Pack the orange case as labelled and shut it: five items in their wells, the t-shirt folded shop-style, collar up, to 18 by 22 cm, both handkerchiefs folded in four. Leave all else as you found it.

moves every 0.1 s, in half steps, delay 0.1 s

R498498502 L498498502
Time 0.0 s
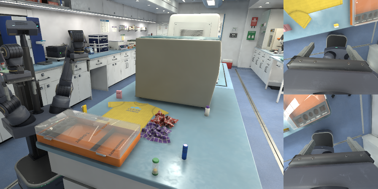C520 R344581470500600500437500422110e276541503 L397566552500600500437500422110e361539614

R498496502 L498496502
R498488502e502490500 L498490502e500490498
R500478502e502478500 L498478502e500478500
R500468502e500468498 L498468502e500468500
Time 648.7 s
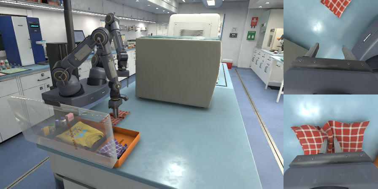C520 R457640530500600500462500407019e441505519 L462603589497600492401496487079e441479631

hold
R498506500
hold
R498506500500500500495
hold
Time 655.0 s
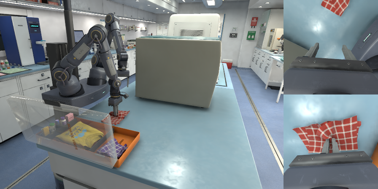C520 R457636530500600500463500407009e438502517 L462603589497600492401496487079e441479631

hold
hold
R498500500500500500527
R498500500500502500500
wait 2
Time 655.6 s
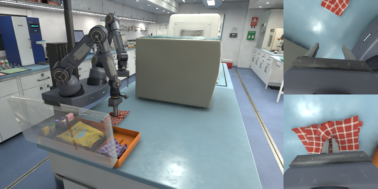C520 R457636530500600500462500408022e438502517 L462603589497600492401496487079e441479631

hold
hold
R500504500
R500510502
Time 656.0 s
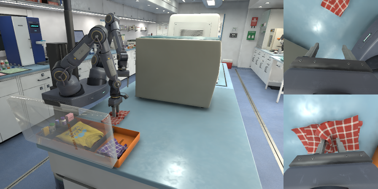C520 R457636530500600500462500408036e439503517 L462603589497600492401496487079e441479631

R500514502
R500512502
R500506500
hold
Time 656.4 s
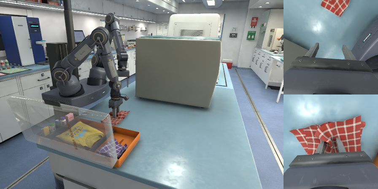C520 R458639530500600500462500408036e441505518 L462603589497600492401496487079e441479631

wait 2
R498500500
R498502500
hold
R498502500500500500506
hold
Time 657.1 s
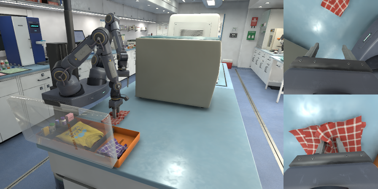C520 R458639530500600500462500408036e441505519 L462603589497600492401496487079e441479631

hold
R498502502
hold
hold
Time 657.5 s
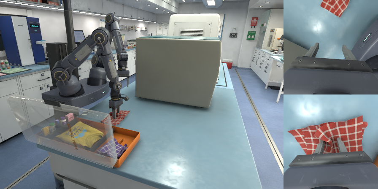C520 R458640530500600500462500408042e441505519 L462603589497600492401496487079e441479631

R498500500500500500506
hold
R498502500500500500506
hold
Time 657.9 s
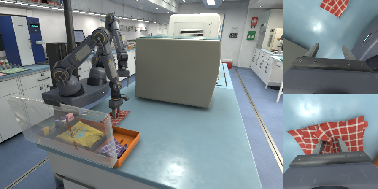C520 R458640530500600500462500408053e441505519 L462603589497600492401496487079e441479631

R498500500500500500507
hold
R498502500500500498506
hold
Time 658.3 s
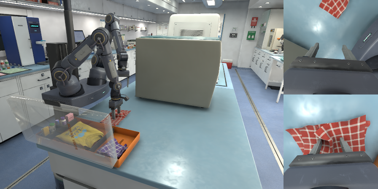C520 R458640530500600500462500408066e441505519 L462603589497600492401496487079e441479631

R498500500500500500506
hold
R498502498500500500506
hold
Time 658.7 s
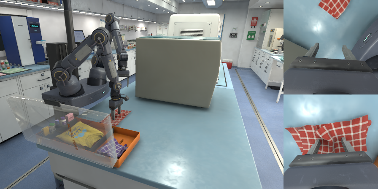C520 R458640530500600500462500408078e441505519 L462603589497600492401496487079e441479631

R498500500500500500506
hold
R498500500500500500506
hold
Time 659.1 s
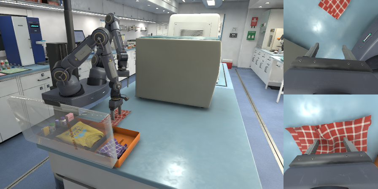C520 R458639530500600500462500408089e441505519 L462603589497600492401496487079e441479631

R498502500500500500507
hold
R498500500500500500506
hold
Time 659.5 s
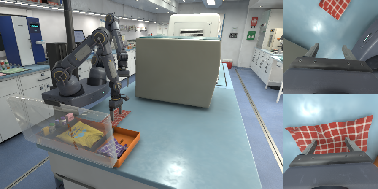C520 R458639530500600500462500408102e441505519 L462603589497600492401496487079e441479631

hold
hold
hold
R498490500
R498482500502498500490
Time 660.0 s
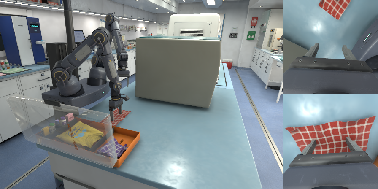C520 R458639530500600500462500408102e441505518 L462603589497600492401496487079e441479631

R498482500502498498460
R498488500500500498460
R500492500500500500460
R502494500500500500460
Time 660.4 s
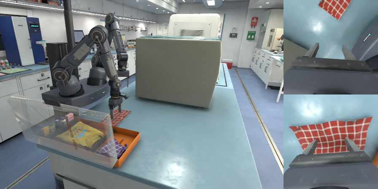C520 R458636530500600500463501407081e439503517 L462603589497600492401496487079e441479631

R502496500
R500498500
hold
hold
R498504500
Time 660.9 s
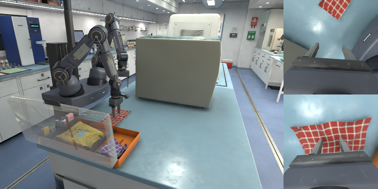C520 R458636530501600501462501407055e438502516 L462603589497600492401496487079e441479631

R498510500
R498514500
R498516500
R498510500
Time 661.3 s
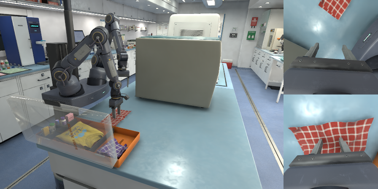C520 R458639530500600501463501407055e440505518 L462603589497600492401496487079e441479631

hold
R498500500
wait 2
R498502500
R498504500
